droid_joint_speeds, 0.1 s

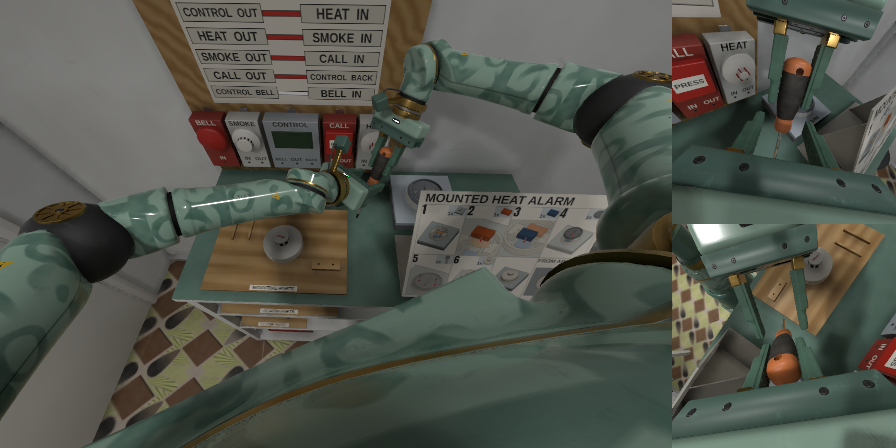R joints 75 57 -82 86 -102 98 -116, 447 -289 1096, -18 41 -89, 93 37 -1, 33. L joints 74 -5 -104 77 35 -25 -121, 433 -254 1076, 31 -81 -50, -93 -36 0, 54. Torso joints 489. Base. Camera 91 -27 1513, 50 -21 -84, -38 -92 0

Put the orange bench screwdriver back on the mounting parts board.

[0.00, 0.00, 0.00, 0.00, 0.00, 0.00, 0.01, 0.79, -0.01, -0.21, -0.09, -0.35, 0.03, 0.19, -0.06, 0.51, 0.000, 0.000, 0.000, 0.00]
